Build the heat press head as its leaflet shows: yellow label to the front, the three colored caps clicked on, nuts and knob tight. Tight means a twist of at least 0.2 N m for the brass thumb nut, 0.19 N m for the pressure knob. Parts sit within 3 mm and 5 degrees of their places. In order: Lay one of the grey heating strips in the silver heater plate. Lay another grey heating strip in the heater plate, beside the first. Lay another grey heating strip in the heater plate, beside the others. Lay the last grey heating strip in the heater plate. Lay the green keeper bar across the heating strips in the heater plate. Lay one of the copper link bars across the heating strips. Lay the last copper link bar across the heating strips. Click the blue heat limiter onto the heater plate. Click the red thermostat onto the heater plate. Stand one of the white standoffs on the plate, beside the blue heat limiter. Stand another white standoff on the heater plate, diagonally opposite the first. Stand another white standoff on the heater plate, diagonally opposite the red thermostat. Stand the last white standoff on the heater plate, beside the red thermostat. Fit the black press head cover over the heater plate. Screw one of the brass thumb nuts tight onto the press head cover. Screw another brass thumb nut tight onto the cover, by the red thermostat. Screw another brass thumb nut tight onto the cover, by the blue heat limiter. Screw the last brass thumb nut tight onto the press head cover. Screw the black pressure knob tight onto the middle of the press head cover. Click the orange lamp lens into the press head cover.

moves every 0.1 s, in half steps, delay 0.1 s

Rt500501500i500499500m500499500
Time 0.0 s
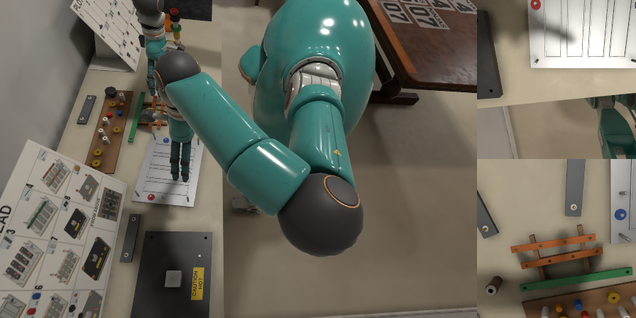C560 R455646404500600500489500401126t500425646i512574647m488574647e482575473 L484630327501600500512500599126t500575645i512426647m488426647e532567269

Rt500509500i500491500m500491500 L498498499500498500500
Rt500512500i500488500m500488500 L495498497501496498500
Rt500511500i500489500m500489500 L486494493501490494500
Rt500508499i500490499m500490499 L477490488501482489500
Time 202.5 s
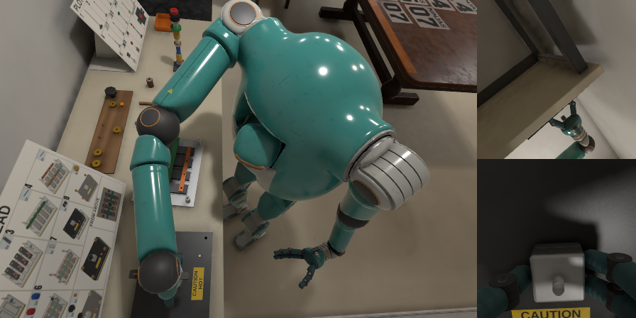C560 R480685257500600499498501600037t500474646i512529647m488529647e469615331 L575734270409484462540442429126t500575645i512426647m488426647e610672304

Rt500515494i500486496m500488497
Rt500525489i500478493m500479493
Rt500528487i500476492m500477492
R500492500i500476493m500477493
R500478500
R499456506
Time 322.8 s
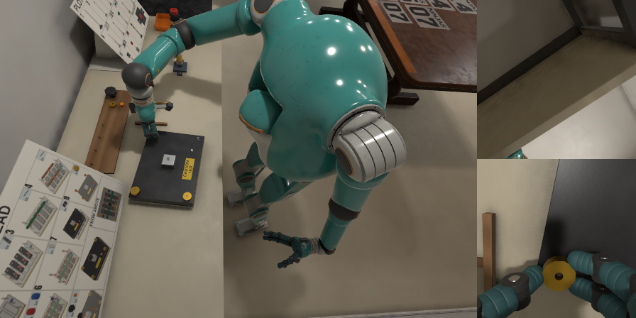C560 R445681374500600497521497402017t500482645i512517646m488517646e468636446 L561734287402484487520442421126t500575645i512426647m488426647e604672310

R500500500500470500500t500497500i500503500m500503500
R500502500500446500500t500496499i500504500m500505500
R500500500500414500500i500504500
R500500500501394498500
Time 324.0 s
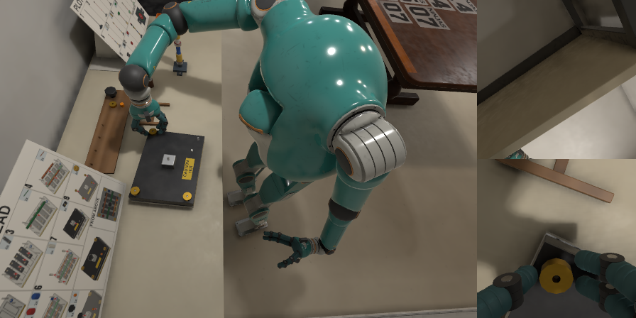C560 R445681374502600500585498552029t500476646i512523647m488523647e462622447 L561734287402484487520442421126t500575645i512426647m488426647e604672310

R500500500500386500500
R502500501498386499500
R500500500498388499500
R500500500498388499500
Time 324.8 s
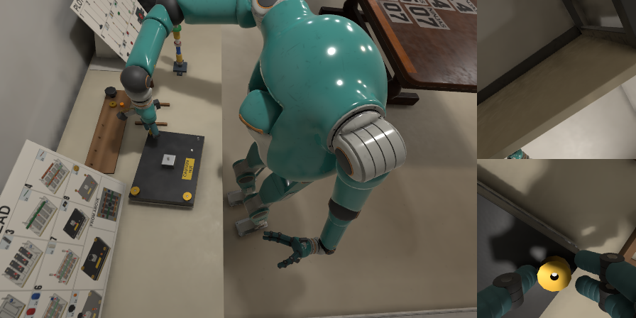C560 R446681374500600501429499571030t500476646i512523647m488523647e459613447 L561734286402484487520442421126t500575645i512426647m488426647e604672310

R500500500498386499500
R500500500500386500500
R500500500500386500500
R501500503501386498500
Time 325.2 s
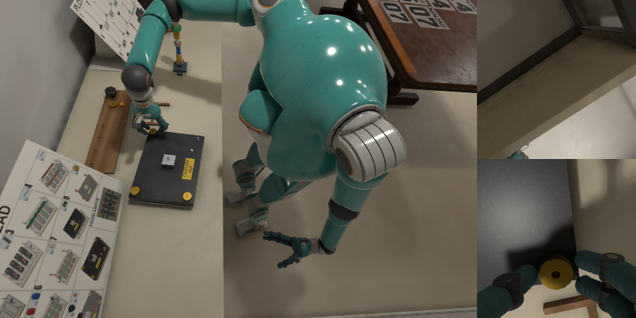C560 R445681374499600500400499504030t500476646i512523647m488523647e458611447 L561734287402484487520442421126t500575645i512426647m488426647e604672310

R499500502499386497500
R499500502499394497500
R500500500500408500500
R500500500500434500500
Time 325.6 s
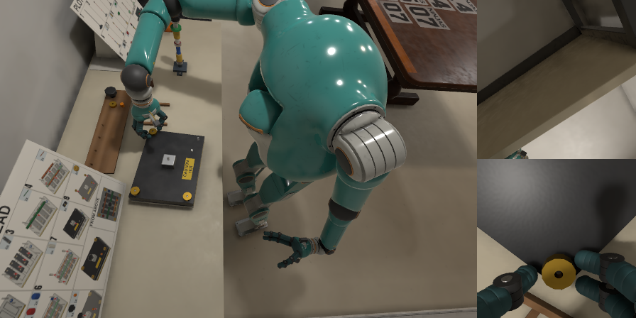C560 R446681374500600500436500423030t500476646i512523647m488523647e458608447 L561734287402484487520442421126t500575645i512426647m488426647e604672310

R500500500500470500500
R500500500500492500500
R500500500
hold
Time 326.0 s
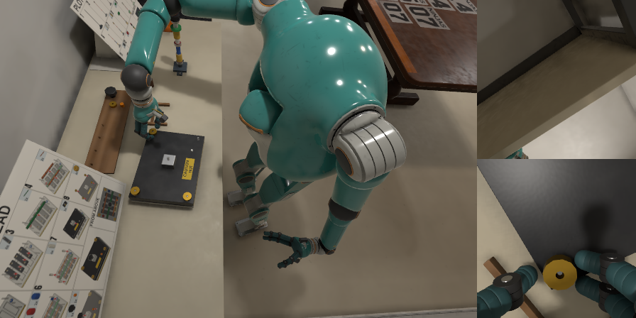C560 R446681374500600500454500411029t500476646i512523647m488523647e458607447 L561734287402484487520442421126t500575645i512426647m488426647e604672310

Rt500506500i500495500m500495500
hold
Ri500495500m500495500
Rt500503499i500498499m500498499
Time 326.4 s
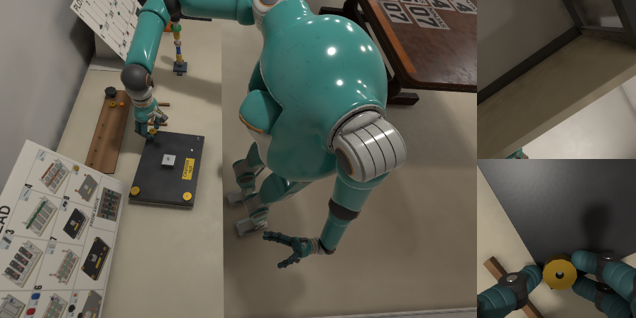C560 R446681374500600500454500411020t500481646i512519647m488518647e458607447 L561734286402484487520442421126t500575645i512426647m488426647e604672310

Rt500506497i500495498m500496498
Rt500504498i500497499m500498499
R500500500500510500500t500503499i500497499
R500500500500526500500t500505498i500495498m500497499
R500500500500554500500t500507497i500493497m500495498
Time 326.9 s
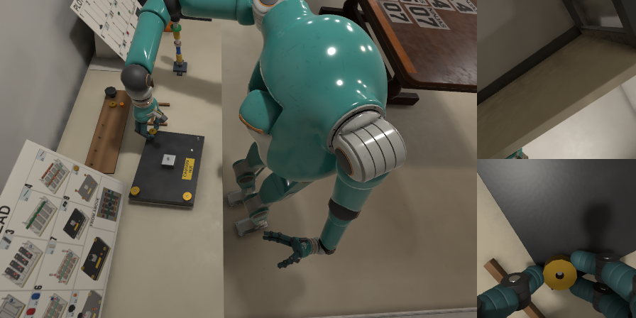C560 R446681374500600500449500414018t500483645i512519646m488517646e458607447 L561734286402484487520442421126t500575645i512426647m488426647e604672310

R500500500500588500500i500493498
R500498500500608500500t500509497i500492498m500494498
R500498500502614501500t500510497i500491498m500494499
R501500498502614501500t500512496i500490497m500493498
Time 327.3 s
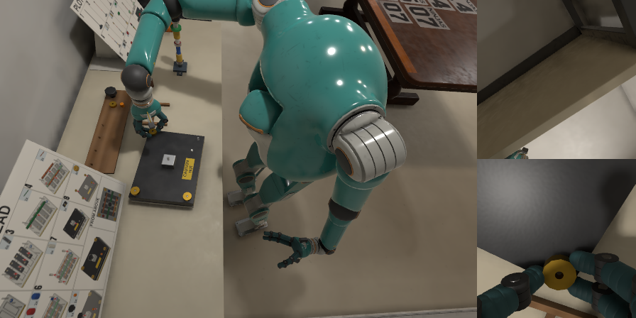C560 R446681374500600500407500464017t500483645i512518646m488516645e458609447 L561734286402484487520442421126t500575645i512426647m488426647e604672310

R500500500500614500500t500513495i500489497m500493498
R500500500499614502500m500492498
R500500500502616501500t500512496i500491497m500494498
R500500500500616500500t500510497i500492498m500496499
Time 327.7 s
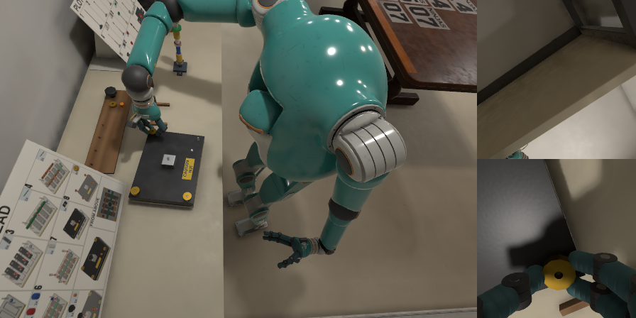C560 R446681373500600500417500556016t500483645i512517646m488515646e459614447 L561734286402484487520442421126t500575645i512426647m488426647e604672310

R498500499500616500500t500509497i500493498m500497499
R498500499500614500500t500507497i500494498m500498499
R499500502502614501500t500506498i500496499m500499500
R499500502502614501500t500505498i500497499
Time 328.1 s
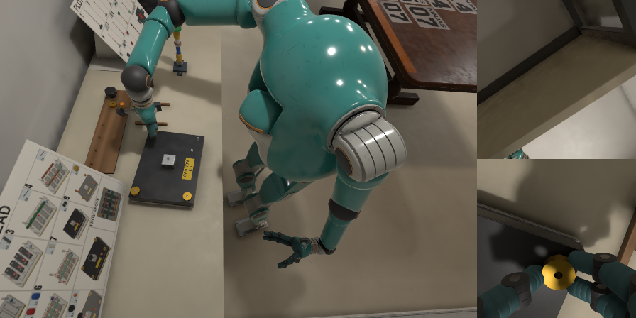C560 R446681373500600500477500597017t500482645i512517646m488515646e460616447 L561734287402484487520442421126t500575645i512426647m488426647e604672310

R497500501500614500500t500505498m500501500
R499500502500614500500
R499500502502616501500t500504499i500498499
R499500502502616501500t500506498i500497499m500499500
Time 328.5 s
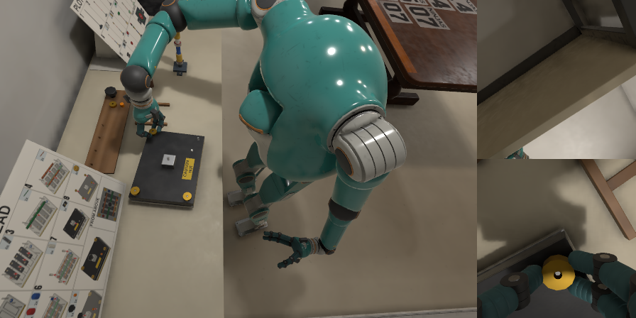C560 R446681373500600500559500581018t500482645i512517647m488516646e461621447 L561734286402484487520442421126t500575645i512426647m488426647e604672310

R499500502500614500500t500507498i500496499m500497500
R499500502500614500500m500496499
R499500502500616500500t500507498
R501500503500616500500t500506498m500497499
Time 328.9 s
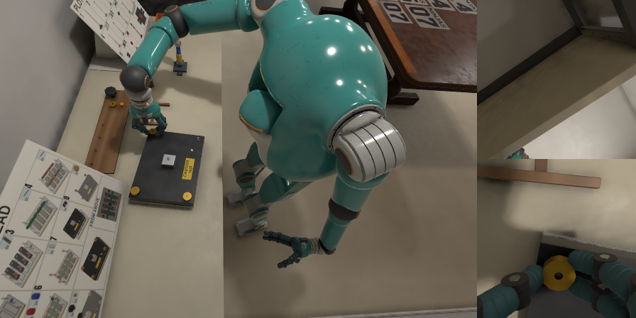C560 R445681373500600500600500497017t500482645i512518647m488516646e463626446 L561734286402484487520442421126t500575645i512426647m488426647e604672310

R501500503502614501500t500505499i500497499m500498500
R501500503502614501500t500504499
R501500503500614500500t500503499i500498499m500499499
R502500501500606500500t500502499m500499499
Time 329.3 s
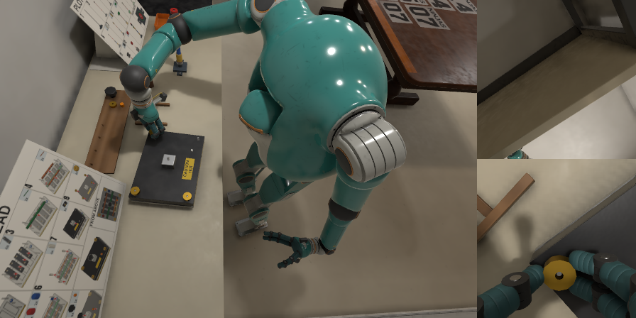C560 R445681374500600500571500430018t500482646i512518647m488517647e465631445 L561734286402484487520442421126t500575645i512426647m488426647e604672310

R502500501500594500500i500498499
R502500501500566500500
R500500500500530500500t500503499m500498500
R500500500500508500500i500497499
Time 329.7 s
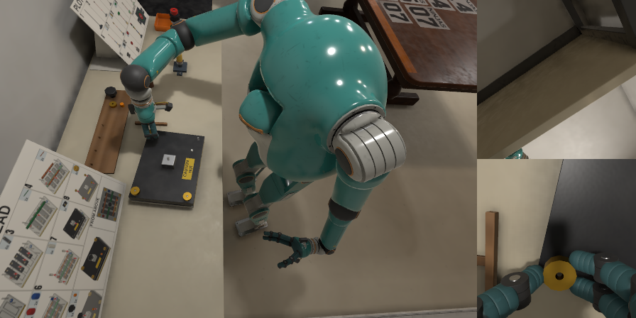C560 R445681374500600500520500402019t500482645i512518647m488518646e468635445 L561734287402484487520442421126t500575645i512426647m488426647e604672310

Rt500504499m500497499
hold
R500500500500498500500t500502500i500498500m500498500
R500500500500496500500t500499500i500500501m500500501
R500500500500486500500t500498500i500502500m500502500
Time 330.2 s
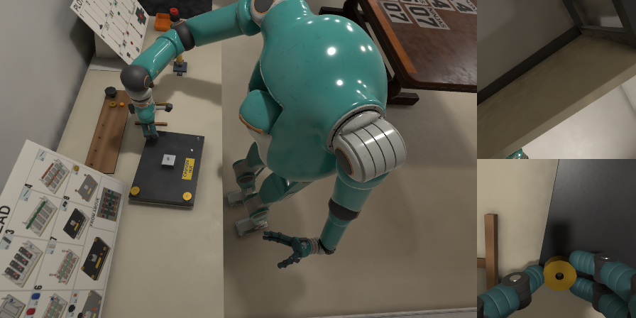C560 R445681374500600500519500402018t500482646i512518647m488517646e468636444 L561734287402484487520442421126t500575645i512426647m488426647e604672310

R500500500500470500500t500497500i500503500m500503500
R500500500500444500500t500496500i500504500m500505500
R498500499500414500500t500496500i500503500m500504500
R499500497500394500500
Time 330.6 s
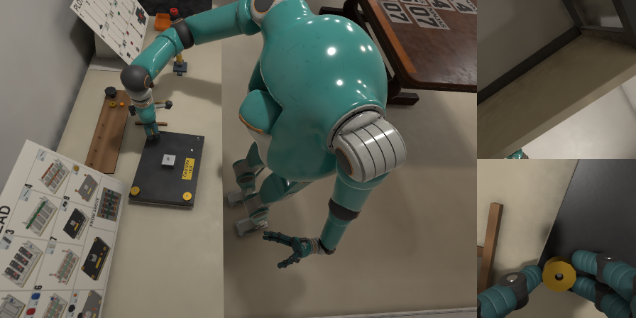C560 R445681374500600500550500413025t500479646i512522647m488521647e466632445 L561734287402484487520442421126t500575645i512426647m488426647e604672310

R501500498500388500500t500498500
R500500500500386500500
R501500498498386499500
R501500498498386499500
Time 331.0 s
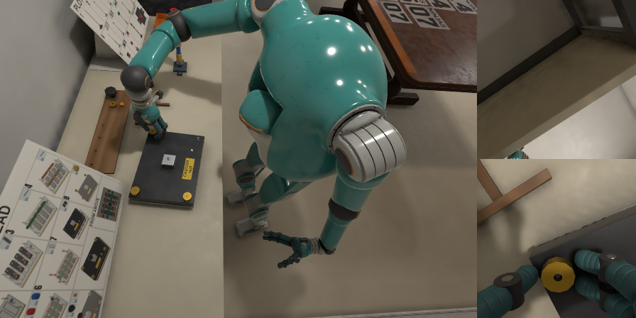C560 R445681374500600500595500469029t500476646i512523647m488523647e464628446 L561734287402484487520442421126t500575645i512426647m488426647e604672310

R501500498500386500500
R500500500500386500500
R500498500500386500500
R500500500500386500500
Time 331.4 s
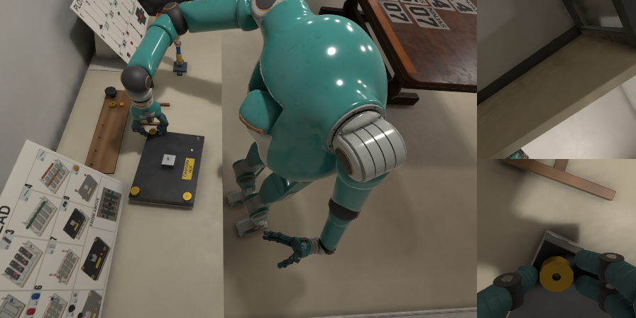C560 R445681373500600500580500560029t500476646i512523647m488523647e461621447 L561734286402484487520442421126t500575645i512426647m488426647e604672310

R501500498500386500500
R502500501501386498500
R502500501501386498500
R502500501498386499500
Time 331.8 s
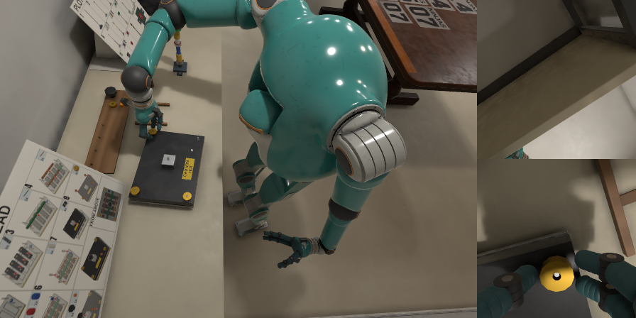C560 R446681373500600500507500600029t500476646i512523647m488523647e460617447 L561734286402484487520442421126t500575645i512426647m488426647e604672310

R500500500498386499500
R499500502500386500500
R499500502500386500500
R502500501500386500500
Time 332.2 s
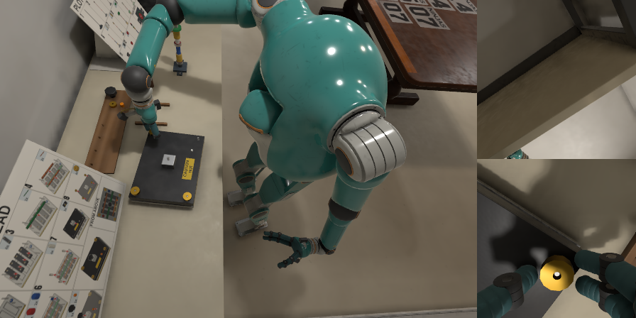C560 R446682374500600500438500578029t500476646i512523647m488523647e459614447 L561734287402484487520442421126t500575645i512426647m488426647e604672310

R502500501500386500500
R500500500498386499500
R499500502501386498500
R499500502500388500500
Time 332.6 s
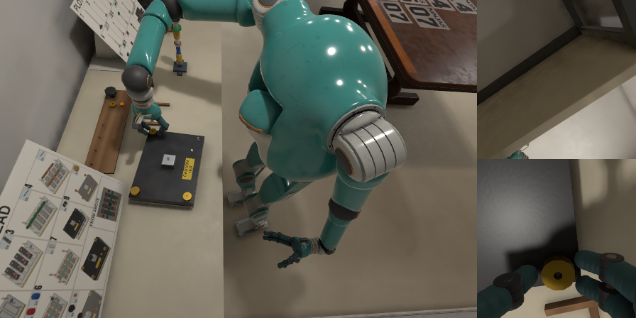C560 R446682374500600500400500504029t500476646i512523647m488523647e458611447 L561734287402484487520442421126t500575645i512426647m488426647e604672310

R498500499500388500500
R500500500500394500500
R500500500500406500500
R499500502500434500500
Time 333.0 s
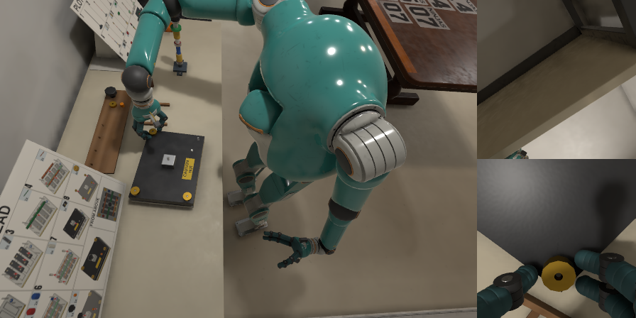C560 R446682374499600500436500423029t500476646i512523647m488523647e458608446 L561734286402484487520442421126t500575645i512426647m488426647e604672310

R500500500501470498500
R500500500
R500500500500500500500
hold
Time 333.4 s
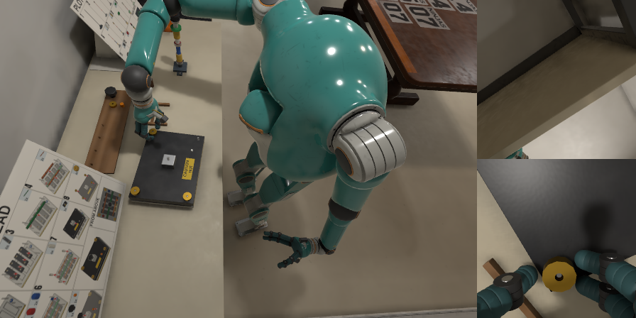C560 R446682374500600500454500411029t500476646i512523647m488523647e457607446 L561734286402484487520442421126t500575645i512426647m488426647e604672310

Rt500506500i500494500m500495500
hold
Rm500495500
Rt500507498i500495498m500495499
R500500500500510500500t500501500i500498500m500498500
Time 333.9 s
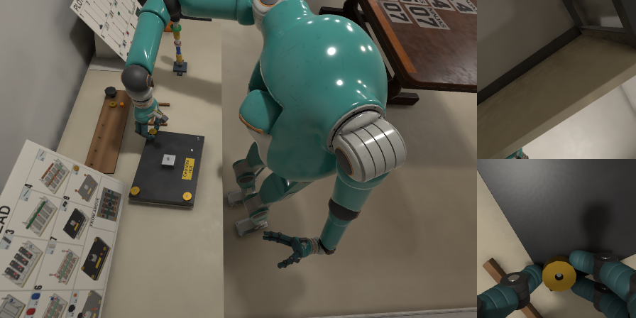C560 R446682374500600500453500411020t500481646i512518647m488518647e457607446 L561734286402484487520442421126t500575645i512426647m488426647e604672310

R500500500500526500500i500498500
R500500500500554500500i500498500
R500500500500586500500t500501499i500498499
R500500500500606500500m500498499
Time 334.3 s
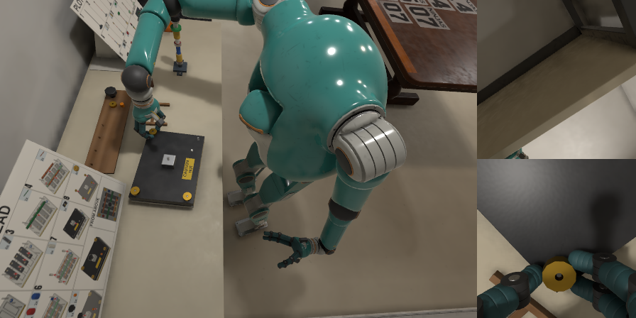C560 R446682374500600500429500429019t500481646i512518647m488518647e458608446 L561734286402484487520442421126t500575645i512426647m488426647e604672310

R500500500500614500500i500498499
R500500500500614500500i500498499m500498499
R500500500500616500500m500498500
R500500500502614501500t500502499i500498499
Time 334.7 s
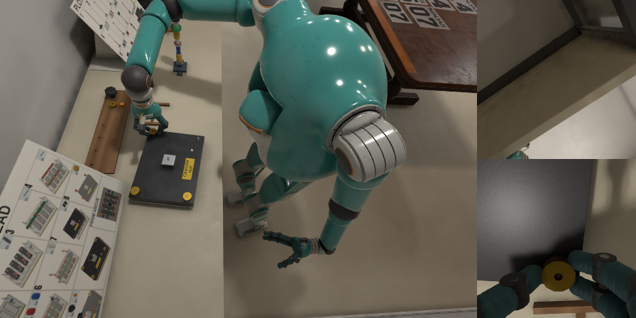C560 R446682373500600500400500505019t500481646i512517647m488517646e458611447 L561734286402484487520442421126t500575645i512426647m488426647e604672310

R500500500502614501500i500498499m500498500
R500500500500614500500t500503499
R499500502500614500500
R499500502500616500500
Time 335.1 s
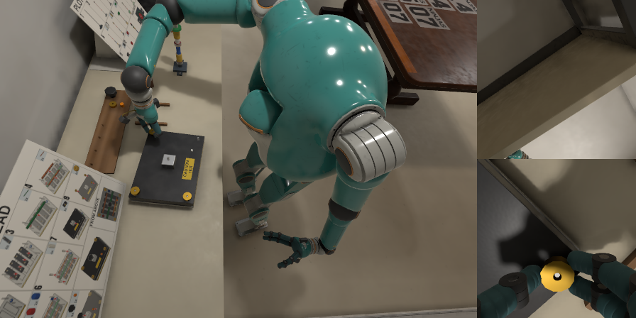C560 R446682373500600500448500585019t500481645i512517646m488516647e459615447 L561734286402484487520442421126t500575645i512426647m488426647e604672310

R499500502502614501500t500504499
R499500502502614501500
R497500501500614500500t500505499m500500499
R499500502500614500500m500501500
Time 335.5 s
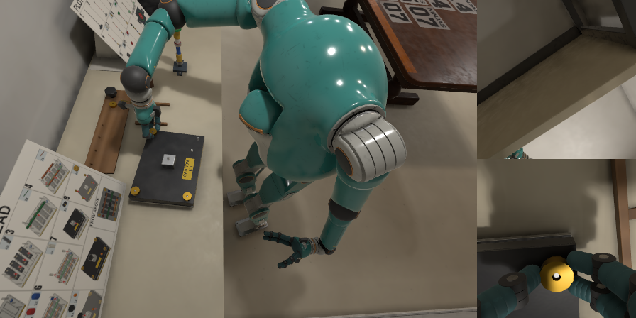C560 R446682373500600500520500598019t500480646i512517646m488516647e460618447 L561734286402484487520442421126t500575645i512426647m488426647e604672310

R499500502502614501500t500506499
R499500502502614501500i500499500
R499500502502616501500
R501500503500616500500
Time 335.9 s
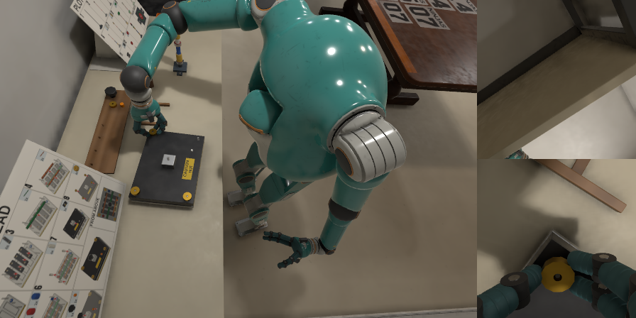C560 R445681373500600500587500549019t500481646i512517646m488517647e462622447 L561734286402484487520442421126t500575645i512426647m488426647e604672310

R501500503500614500500t500506498i500498500
R501500503502614501500
R502500501502614501500
R504500502500614500500m500498499
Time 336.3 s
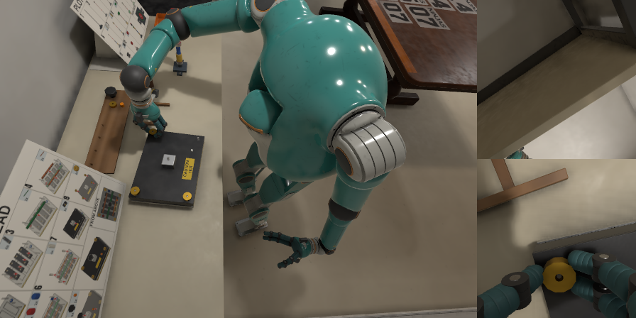C560 R445681374500600500594500467018t500482646i512517647m488518647e464627446 L561734286402484487520442421126t500575645i512426647m488426647e604672310

R504500502500614500500
R503500499500608500500m500497499
R503500499500594500500i500497499
R503500499500566500500
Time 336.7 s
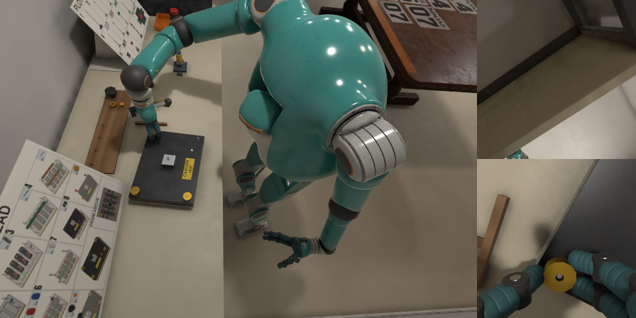C560 R445681374500600500533500405018t500483646i512517647m488518647e467634445 L561734287402484487520442421126t500575645i512426647m488426647e604672310

R501500498502530501500m500496499
Rt500504498
Ri500497499m500496499
Rm500496499
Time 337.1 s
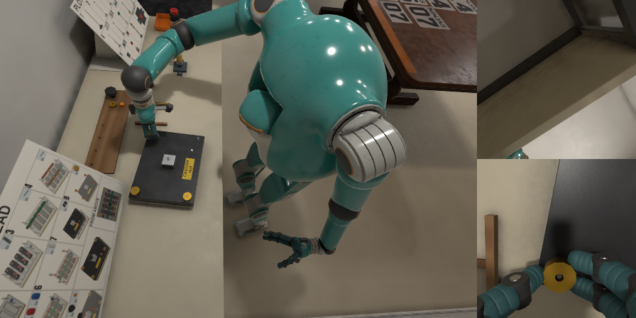C560 R446682374500600501520501402018t500482645i512517647m488518647e467635444 L561734287402484487520442421126t500575645i512426647m488426647e604672310

R500500500
Rt500500498i500502499m500500499
R500500500500498500500t500497498i500505499m500503499
R500500500500492500500t500496498i500506499m500504499
R500500500500478500500t500496500i500505500m500504500
R500500500500460500500t500497501
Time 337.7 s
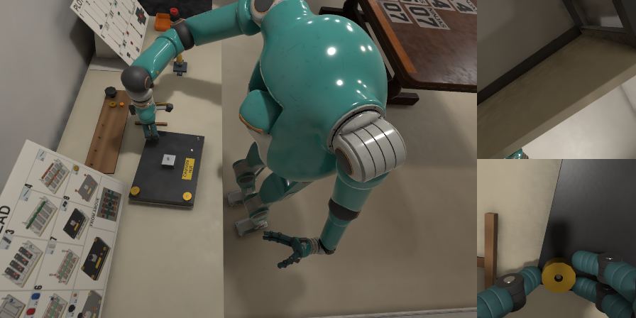C560 R446682374500600500524500403025t500479644i512521646m488520646e467635444 L561734287402484487520442421126t500575645i512426647m488426647e604672310

R500500500498430499500t500498502i500501501m500502501
R498498499498402499500
R498498499500388500500t500499501
R497500501500386500500
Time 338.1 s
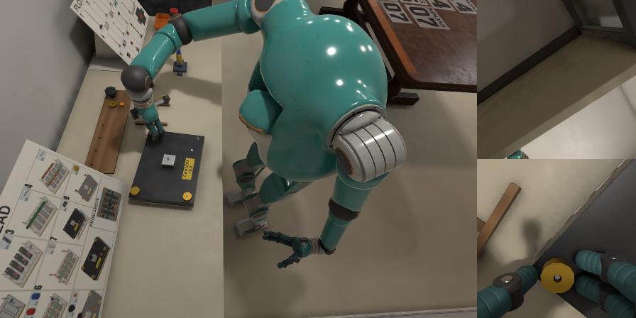C560 R445681374500600500574500433030t500476645i512523647m488523647e465631446 L561734287402484487520442421126t500575645i512426647m488426647e604672310

R500500500500386500500
R500500500500386500500
R501500498498386499500
R498500499498386499500
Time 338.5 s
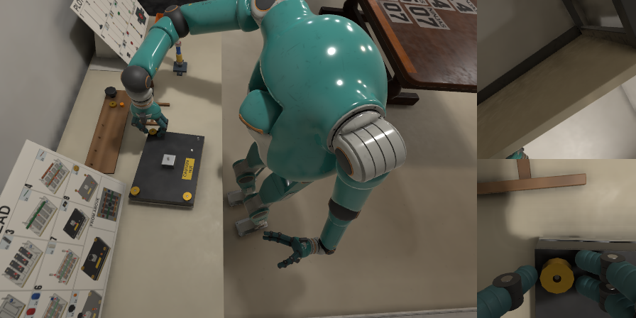C560 R445682374500600500599500512030t500476646i512523647m488523647e463625447 L561734287402484487520442421126t500575645i512426647m488426647e604672310

R500500500500386500500
R500500500500388500500
R501500498500386500500
R500500500500386500500
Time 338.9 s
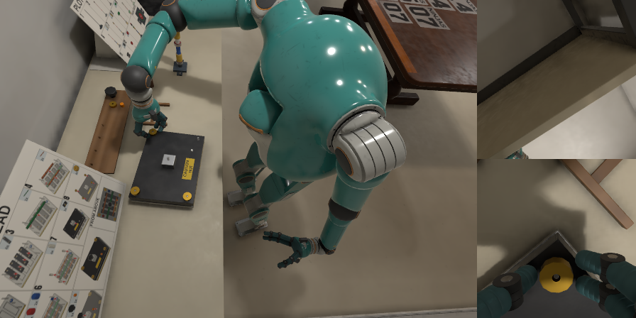C560 R445682374500600500556500583030t500476646i512523647m488523647e461620447 L561734287402484487520442421126t500575645i512426647m488426647e604672310

R500498500500386500500
R502498501501386498500
R503500499501386498500
R500500500500388500500
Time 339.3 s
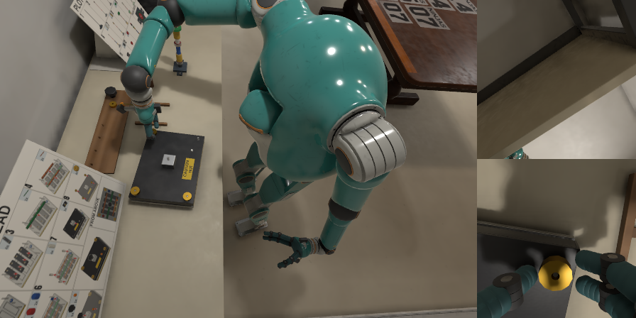C560 R446681374500600500474500597030t500476646i512523647m488523647e460616447 L561734287402484487520442421126t500575645i512426647m488426647e604672310

R500500500498386499500
R500500500498386499500
R499500502500386500500
R502500501500386500500
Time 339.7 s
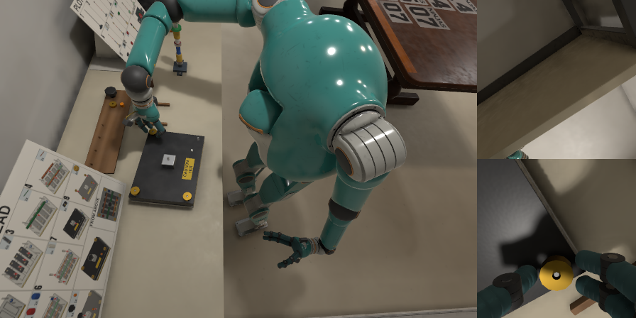C560 R446682374500600500411500545030t500476646i512523647m488523647e459613447 L561734287402484487520442421126t500575645i512426647m488426647e604672310

R502500501500386500500
R499500502500386500500
R497498501500386500500
R499500502501388498500
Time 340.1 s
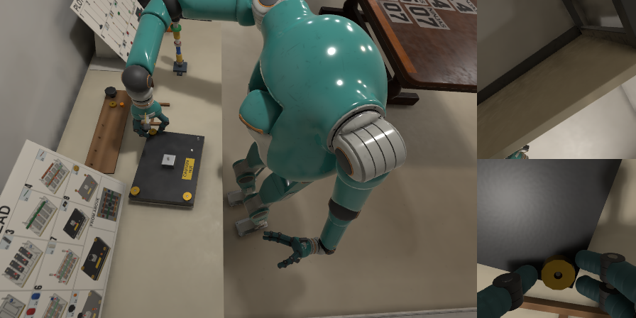C560 R446681374499600500412499452030t500476646i512523647m488523647e458609447 L561734287402484487520442421126t500575645i512426647m488426647e604672310

R500500500501400498500
R500500500500418500500
R500500500500452500500
hold
